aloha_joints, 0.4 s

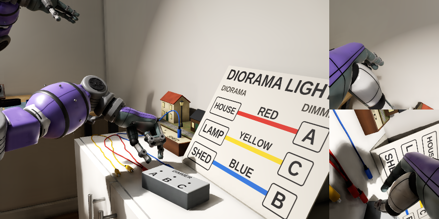R joints 57 58 -28 109 14 -77 19, 559 -429 853, 9 -60 -79, 100 3 8, 9, tips 15 30 124, 15 64 126, 7 44 75, -10 40 66. L joints 121 50 -45 130 54 -101 119, 517 139 1211, 59 -54 -60, -74 -66 -13, 96, tips 15 12 123, 21 -106 124, 4 -106 125, -13 -107 122. Torso joints 354. Base. Camera 163 -1159 1159, 49 84 -22, 86 -51 0
[2.118, 0.871, -0.793, 2.276, 0.937, -1.759, 2.073, 1.00, 0.015, 0.012, 0.123, 0.021, -0.106, 0.124, 0.004, -0.106, 0.125, -0.013, -0.107, 0.122, 1.003, 1.013, -0.481, 1.894, 0.245, -1.340, 0.328, 0.09, 0.015, 0.030, 0.124, 0.015, 0.064, 0.126, 0.007, 0.044, 0.075, -0.010, 0.040, 0.066, 0.354, 0.000, 0.000, 0.000]

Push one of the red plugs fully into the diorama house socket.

[2.118, 0.871, -0.792, 2.276, 0.937, -1.759, 2.073, 1.00, 0.015, 0.012, 0.123, 0.021, -0.106, 0.124, 0.004, -0.106, 0.125, -0.013, -0.107, 0.122, 0.996, 1.017, -0.479, 1.894, 0.246, -1.333, 0.331, 0.10, 0.015, 0.030, 0.124, 0.015, 0.064, 0.126, 0.007, 0.043, 0.074, -0.010, 0.040, 0.067, 0.354, 0.000, 0.000, 0.000]
